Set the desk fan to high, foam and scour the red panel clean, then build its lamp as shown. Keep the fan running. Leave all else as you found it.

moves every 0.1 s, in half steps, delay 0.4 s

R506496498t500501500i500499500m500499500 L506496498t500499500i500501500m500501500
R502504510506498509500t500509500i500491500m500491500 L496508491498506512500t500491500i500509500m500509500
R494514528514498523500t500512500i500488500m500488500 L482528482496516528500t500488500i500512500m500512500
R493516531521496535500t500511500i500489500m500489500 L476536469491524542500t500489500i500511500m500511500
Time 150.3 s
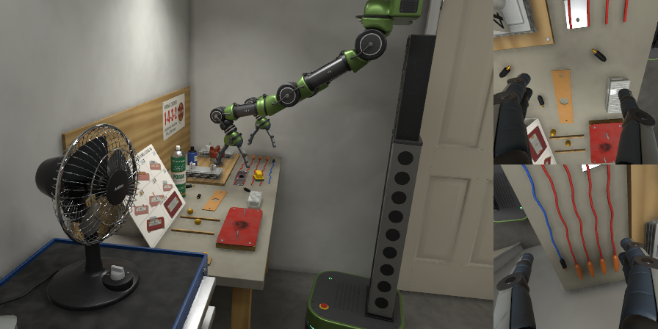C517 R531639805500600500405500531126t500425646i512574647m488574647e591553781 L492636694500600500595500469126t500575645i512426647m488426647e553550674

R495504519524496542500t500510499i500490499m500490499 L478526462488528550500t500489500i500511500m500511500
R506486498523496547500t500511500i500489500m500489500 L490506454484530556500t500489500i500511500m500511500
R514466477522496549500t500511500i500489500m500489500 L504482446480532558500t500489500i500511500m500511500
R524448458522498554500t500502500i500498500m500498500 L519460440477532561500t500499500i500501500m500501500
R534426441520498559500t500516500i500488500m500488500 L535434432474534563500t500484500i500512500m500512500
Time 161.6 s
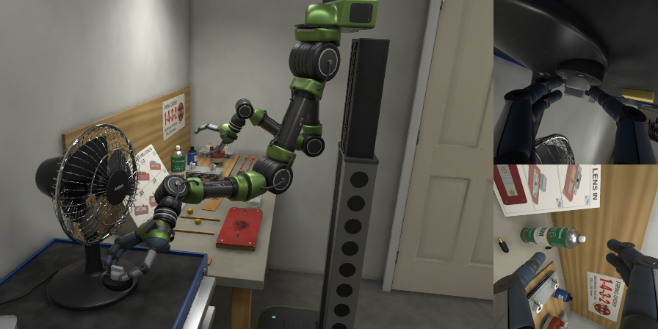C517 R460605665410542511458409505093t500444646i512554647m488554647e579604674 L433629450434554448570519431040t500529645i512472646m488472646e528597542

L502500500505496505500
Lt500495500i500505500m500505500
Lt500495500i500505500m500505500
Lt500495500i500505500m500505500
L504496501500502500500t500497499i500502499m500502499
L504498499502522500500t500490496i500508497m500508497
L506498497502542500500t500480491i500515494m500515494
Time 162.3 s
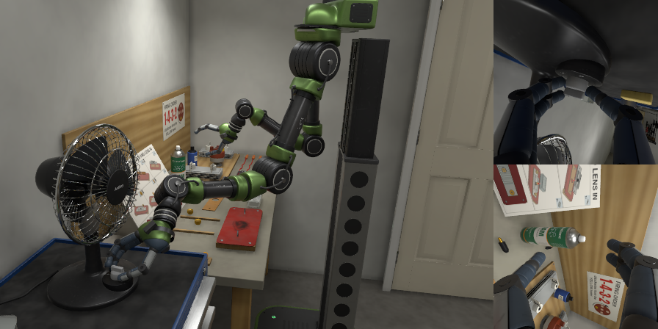C517 R460605665410542511458409505093t500444646i512554647m488554647e579604674 L433629450434554448571521433031t500524645i512476646m488476646e528597542

L506498497500558500500t500476489i500519493m500519493
L506498497500564500500t500478490
L506498499500566500500i500520493m500520493
L506498499500566500500
L506498497498564500500
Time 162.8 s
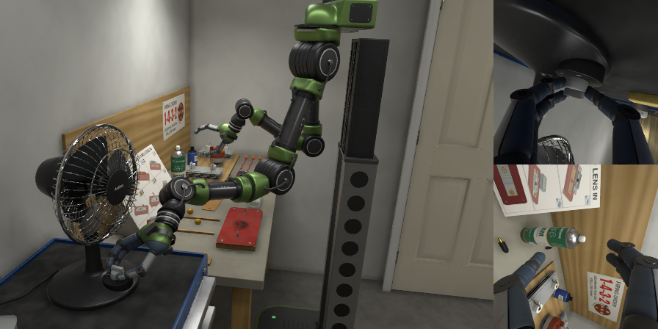C517 R460605665410542511458409505093t500444646i512554647m488554647e579604674 L433629450427555459560522423023t500519644i512479646m488479646e529598541

L506498497498564500500m500519493
L506498497500564500500
L503498495500566500500
L503498495500566500500
L503496495500562500500
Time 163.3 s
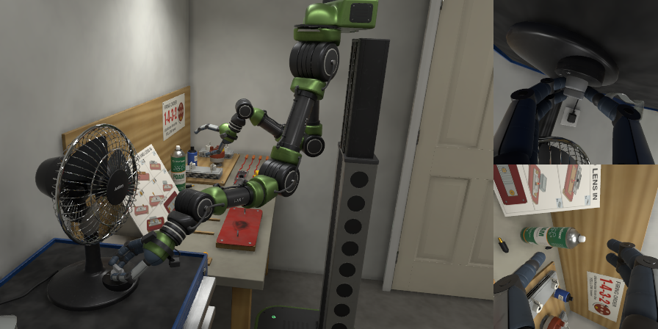C517 R460605665410542511458409505093t500444646i512554647m488554647e579604674 L432629450416555498516522404022t500519644i512480646m488480646e532597535

L504496497498544502500
hold
hold
Lt500479491i500521491
hold
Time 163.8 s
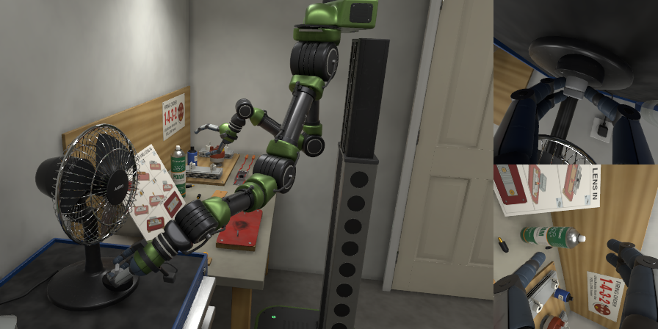C517 R460605665410542511458409505093t500444646i512554647m488554647e579604674 L432629450425555537470523407022t500519644i512479646m488480646e527588519

hold
hold
L508496500496502501500t500482493i500518494m500517494
L508494500494500501500t500492498i500508498m500507498
L509496502494474501500t500501500i500499500m500499500
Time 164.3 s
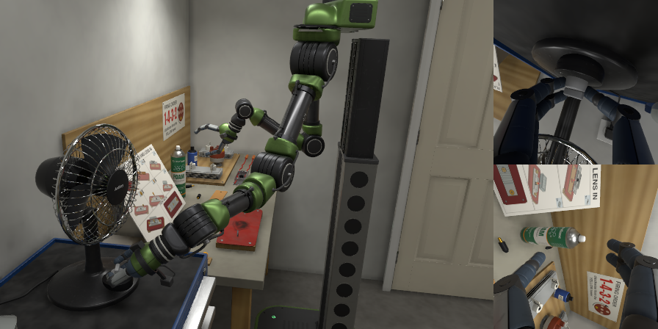C517 R460605665410542511458409505093t500444646i512554647m488554647e579604674 L432629450427554541465522409022t500519644i512479646m488480646e526586515

L509498506496442501500t500502500i500498500m500498500
L508498509498420500500t500503500i500498500m500498500
L506496511498414502500t500504500i500497500m500498500
L500496512498416502500t500506500i500496499m500496499
L498496511496416503500t500505501i500496500
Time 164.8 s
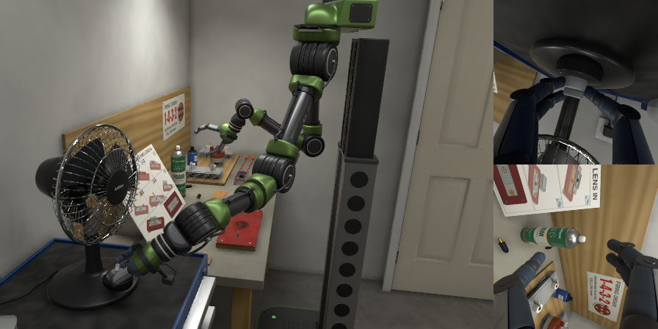C517 R460605665410542511458409505093t500444646i512554647m488554647e579604674 L432629450424555534472519406025t500520644i512477647m488478647e527587517

L498496509498414500500t500504501m500497500
L499496506498410500500
L503492504496426501500t500502500
L502492502496456503500t500501500
hold
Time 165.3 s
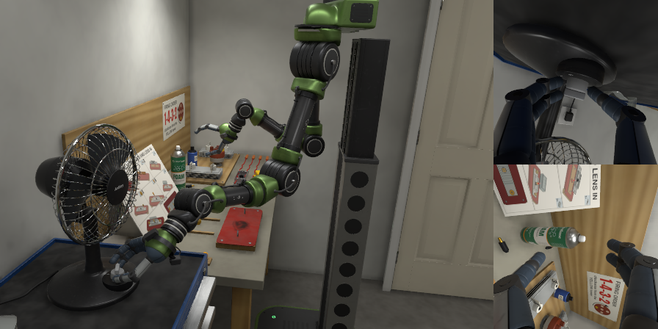C517 R460605665410542511458409505093t500444646i512554647m488554647e579604674 L433629451419555482534519408037t500527645i512473646m488473646e533598537

hold
hold
hold
hold
hold
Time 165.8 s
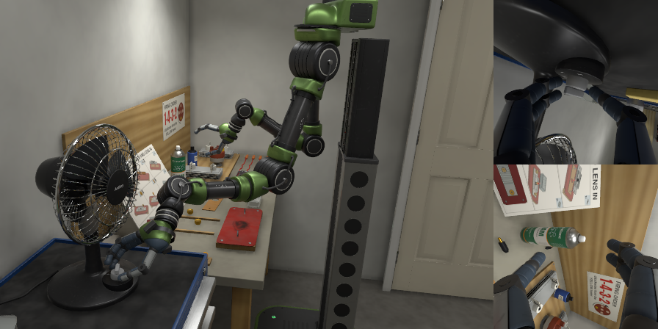C517 R460605665410542511458409505093t500444646i512554647m488554647e579604674 L433629450432554451567518428040t500529645i512472647m488472647e529598542

L502500502502498502500t500496501i500505500m500505500
L504500501507496505500
Lt500496500i500505500m500505500
Lt500494500i500505500m500505500
Li500505500m500505500
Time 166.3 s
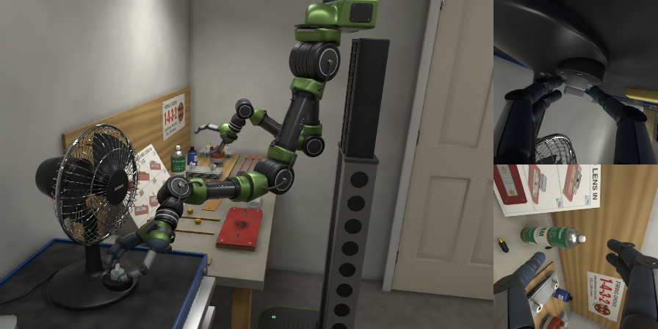C517 R460605665410542511458409505093t500444646i512554647m488554647e579604674 L433629450432554451566518428040t500529645i512472647m488472647e529598542

L502498502500502500500t500498499i500502499m500502499
L502498500500520500500t500491496i500508497m500506498
L504498497500540500500t500482492i500515494m500513495
L506498497500556500500t500477489i500519493m500517494
L506496497500562500500i500520492
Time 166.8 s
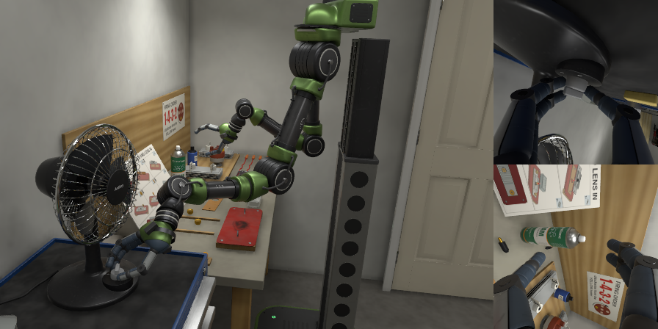C517 R460605665410542511458409505093t500444646i512554647m488554647e579604674 L433629450431554452567522429026t500522646i512478647m488479647e529598542

L504496499500562500500t500479491i500524491
L504496499498562500500
L504496499498562500500
L506496499498562500500i500524491
L504496499500562500500
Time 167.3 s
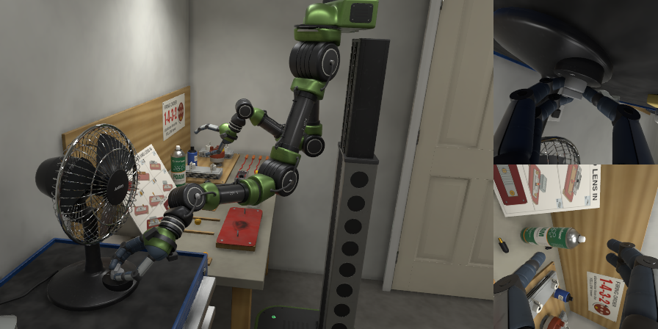C517 R460605664410542511458409505093t500444646i512554647m488554647e579604674 L433629449420555477540523411016t500517643i512478646m488490643e532598539

L504496497500562500500
L504496497498564500500
L504494497498560500500
L506494499498542502500t500481492m500506497
L506494501
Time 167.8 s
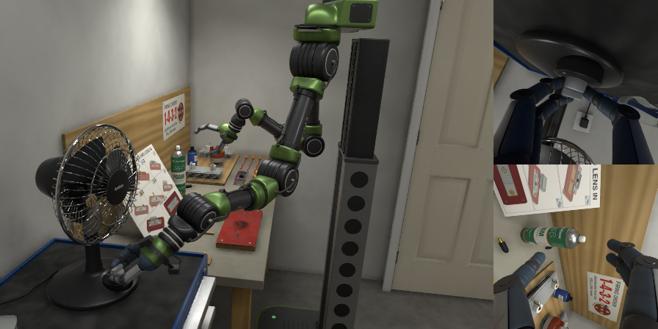C517 R460605665410542511458409505093t500444646i512554647m488554647e579604674 L432629449418555516496523403016t500517643i512478646m488491643e531594529

Lt500482493i500523492m500505498
hold
Lt500483493i500522492m500504498
Lt500483493i500521492
Lt500485494i500520493m500503498
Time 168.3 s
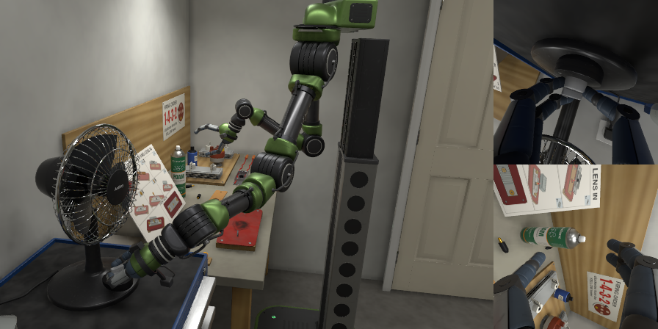C517 R460605665410542511458409505093t500444646i512554647m488554647e579604674 L432629450427554541465522409016t500517643i512478646m488491643e526586515

Lt500486495i500519493m500502499
Lt500487495
Li500518494m500502499
hold
Lt500487496
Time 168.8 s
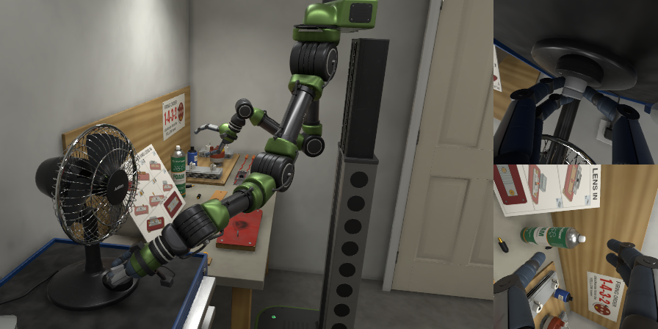C517 R460605665410542511458409505093t500444646i512554647m488554647e580604674 L432629450427554541465522409017t500518644i512478647m488490643e526586515

Lt500488496
hold
Lt500489496i500517494m500501499
Lt500490497i500516495m500500499
hold
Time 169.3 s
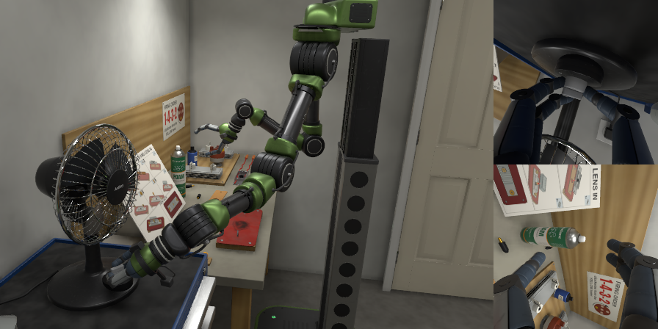C517 R460605665410542511458409505093t500444646i512554647m488554647e579604674 L432629450427554541465522409017t500518644i512478647m488490643e526586515

hold
hold
hold
Lt500490497i500515495
hold
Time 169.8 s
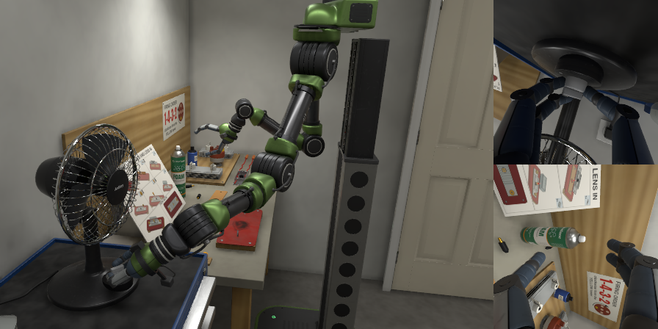C517 R460605665410542511458409505093t500444646i512554647m488554647e579604674 L432629450427554541465522409018t500519645i512478647m488489643e526586515

hold
hold
Lt500492497i500514495m500501500
Lt500493497m500499500
Lt500493498
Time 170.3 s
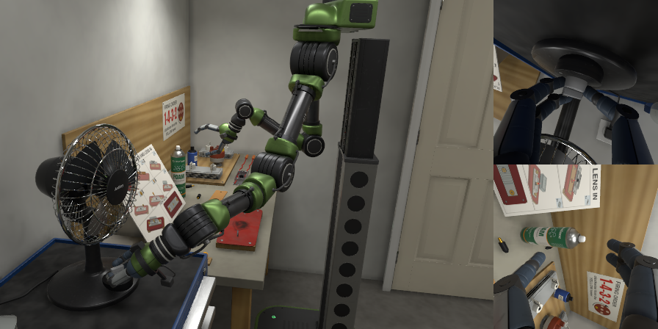C517 R460605665410542511458409505093t500444646i512554647m488554647e579604674 L432629450427554541465522409018t500518645i512478647m488489643e526586515

Li500513496
Lt500491497i500515495m500502499
Lt500489496m500504499
Li500517495m500505499
Lm500504499
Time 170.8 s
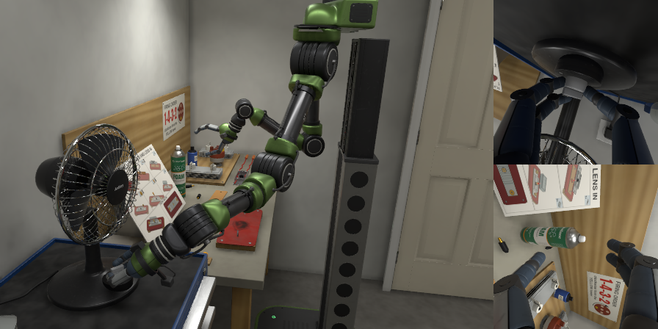C517 R460605665410542511458409505093t500444646i512554647m488554647e579604674 L432629450427554541465522409019t500519645i512478647m488488644e526586515

hold
Lt500491497i500514495m500502499
Lt500492498i500513496m500501500
Lt500494498i500512496m500499500
Li500511496
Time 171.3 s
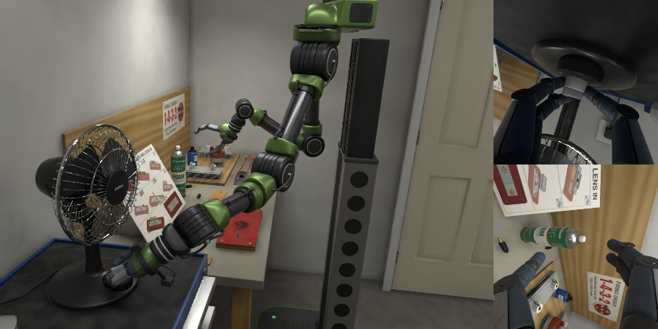C517 R460605665410542511458409505093t500444646i512554647m488554647e579604674 L432629450427554541465522409018t500519645i512479647m488489644e526586515

Lt500495499i500510497m500499500
Lm500499500
Li500512496
Li500511496
Li500510497
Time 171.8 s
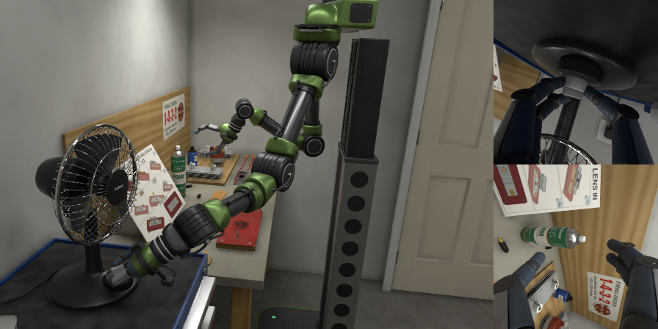C517 R460605665410542511458409505093t500444646i512554647m488554647e579604674 L432629450427554541465522409019t500519645i512478647m488488644e526586515

Lt500496498i500509497
Lt500496499m500499501
Li500508498
Lt500495499i500511497
Lt500494498
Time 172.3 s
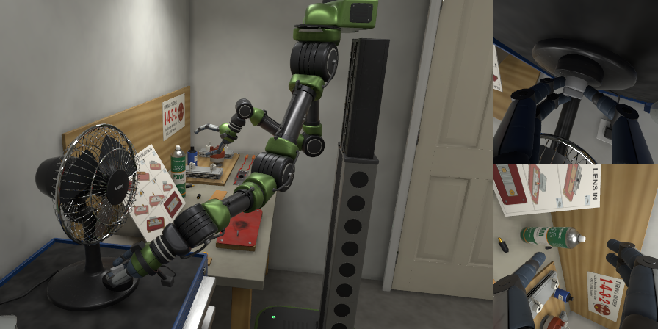C517 R460605665410542511458409505093t500444646i512554647m488554647e579604674 L432629450427554541465522409020t500520645i512478647m488487644e526586515

hold
Lt500496499i500509497m500499500
Lt500497500i500508498m500498501
hold
Lt500498499i500507498
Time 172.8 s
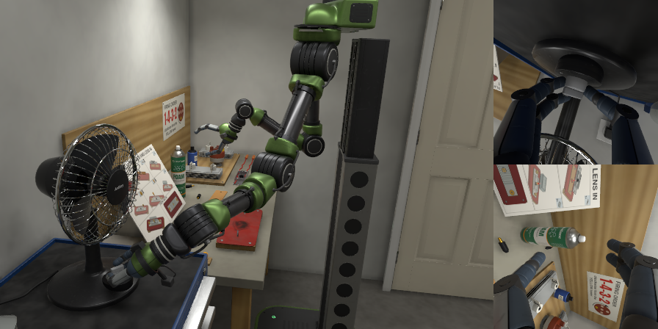C517 R460605665410542511458409505093t500444646i512554647m488554647e579604674 L432629450427554541465522409020t500519645i512478647m488486645e526586515

Lm500499500
Li500506498m500498500
hold
Lt500497499i500507498m500499500
Lt500494498i500510497m500503499
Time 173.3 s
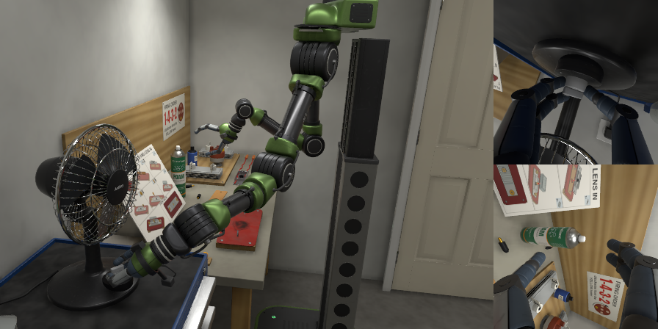C517 R460605665410542511458409505093t500444646i512554647m488554647e579604674 L433629450427554541465522409022t500520646i512478647m488484646e526586515

Lt500491497i500512496m500505498
Lt500490497m500505499
Lt500491497i500512496
Lt500492498i500511497m500501500
Lt500494498i500510497m500499500
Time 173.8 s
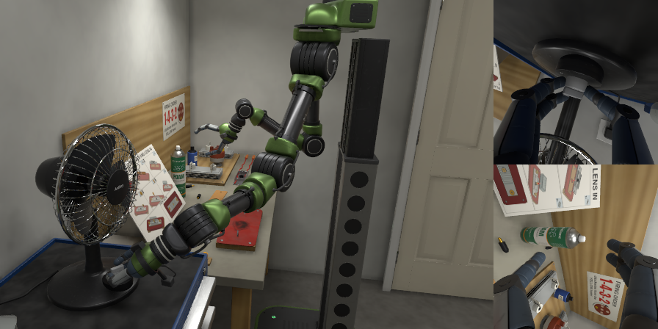C517 R460605665410542511458409505093t500444646i512554647m488554647e579604674 L432629450427554541465522409022t500520645i512478647m488484645e526586515

Lt500496499i500509498m500498501
Lt500497499i500508498m500497501
Lt500498500i500507498m500497501
hold
Lt500498499i500506498m500498500
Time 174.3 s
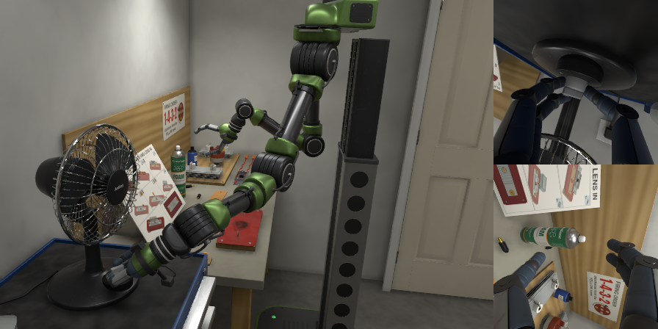C517 R460605665410542511458409505093t500444646i512554647m488554647e579604674 L432629449427554541465522409020t500519645i512478647m488487645e526586515

Lt500498499
hold
Lt500497499i500507498
Lt500493498i500509497m500503499
Lt500490497i500512497m500505499
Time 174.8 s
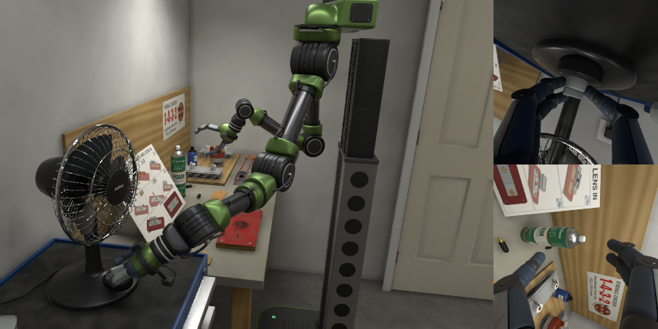C517 R460605665410542511458409505093t500444646i512554647m488554647e579604674 L433629450427554541465522409023t500520646i512478647m488484646e526586515

Li500513496m500505498
Li500512496m500503499
Lt500494498i500510497m500500501
Lt500496499i500509498m500498501
Lt500497499i500508498m500497501
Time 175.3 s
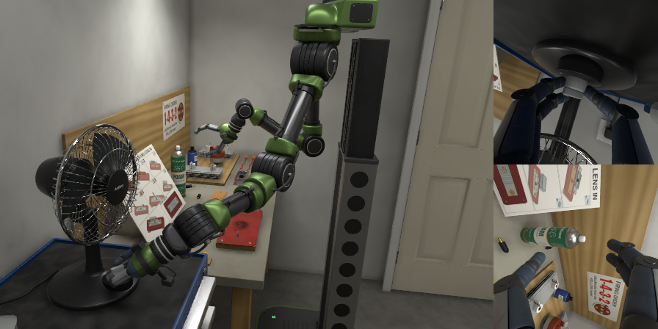C517 R460605665410542511458409505093t500444646i512554647m488554647e579604674 L432629449427554541465522409020t500519645i512478647m488486645e526586515

Lt500498499i500507498
Lm500497500
Lt500498499i500506498
Lt500496499i500508498m500499500
Lt500493498i500510497m500503500
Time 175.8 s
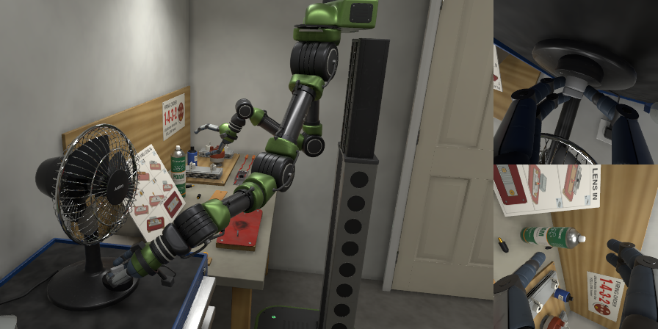C517 R460605665410542511458409505093t500444646i512554647m488554647e579604674 L432629449427554541465522409021t500520646i512478648m488485645e526586515

Lt500489497i500513496m500506499
Lt500488496i500514495m500507498
Lt500491497i500512496m500503499
Lt500494498i500510497m500499500
Lt500496499i500509498m500497501
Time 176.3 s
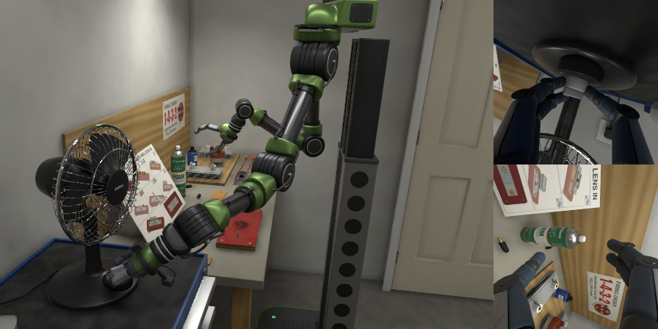C517 R460605665410542511458409505093t500444646i512554647m488554647e579604674 L432629450427554541465522409022t500520645i512478647m488484646e526586515

Lt500497499i500508498m500496501
Rt500501500i500499500m500499500 Lt500498500i500507498m500497501
R499502506485490499500t500505500i500497500m500497500 Lt500499500i500503499m500499500
R494506511466478494500t500500499i500500499m500500499 Lt500499500i500499500m500502499
R487516519444470496500t500508500i500494500m500494500 Lt500501499i500498500m500500499
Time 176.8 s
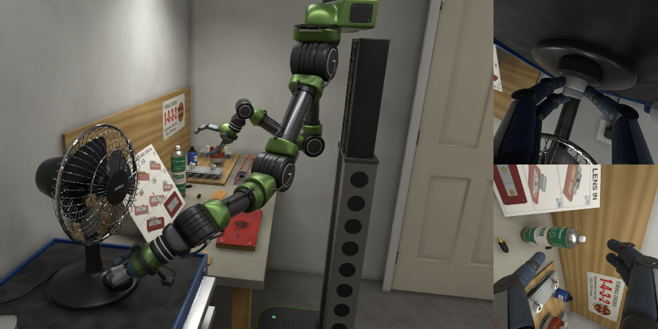C517 R460605665410542511458409505093t500444646i512554647m488554647e579604674 L432629449427554541465522409020t500519645i512478647m488487645e526586515

R483530519427470500500t500499500i500501500m500501500 Lt500503500i500497500m500498500
R481544520413480504500i500501500m500501500 Lt500504499i500496499m500496500
R483552519406492508500 Lt500509500i500492499m500488501
R483560517404506510500 L525484491t500508500i500495499m500488501
R485566515407518512500 L554468475m500490501
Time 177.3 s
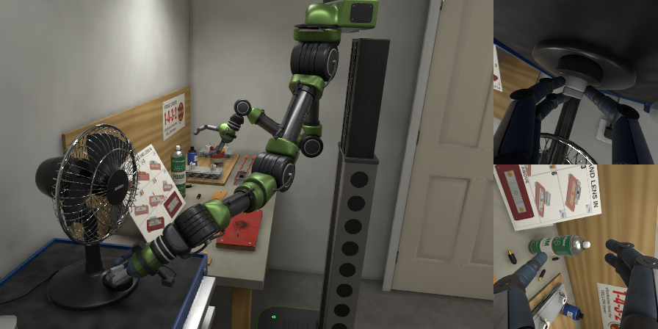C517 R459607666411544490454413519085t500449646i512551647m488551647e578604672 L433629449427554541465522409023t500521646i512476648m488485645e526586515

R486574513410530511500 L575456479500504500500
R488578510414540508500 L576458502500508500500
R485582509420550505500 L550472548500514500500
R485586509425558502500 L519494590500518500500m500499500
R477582508440556497500 L495508623500522500500
